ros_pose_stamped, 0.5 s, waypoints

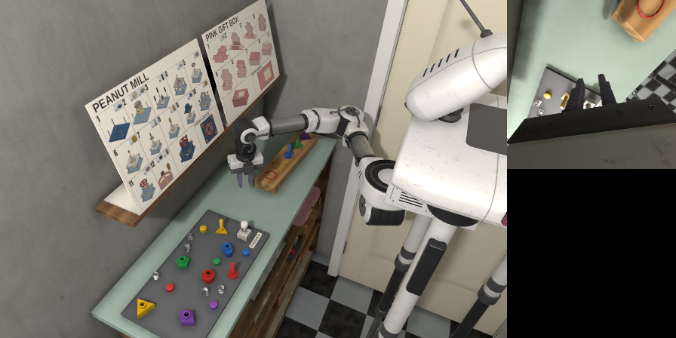R 692 -67 127, 3 -4 -100, -72 -70 1, 26. Base. Camera 233 817 1015, 34 -69 -64, -90 -44 1
pose: {position: {x: 0.6924, y: -0.0671, z: 0.1271}, orientation: {x: 0.920, y: -0.390, z: 0.024, w: 0.013}}
gripper: {position: 0.0257}
base: {forward: 0.0000, left: 0.0000, turn_left: 0.000}

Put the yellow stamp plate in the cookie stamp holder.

pose: {position: {x: 0.7103, y: 0.0758, z: 0.0911}, orientation: {x: 0.921, y: -0.390, z: 0.024, w: 0.011}}
base: {forward: 0.0000, left: -0.0001, turn_left: 0.000}
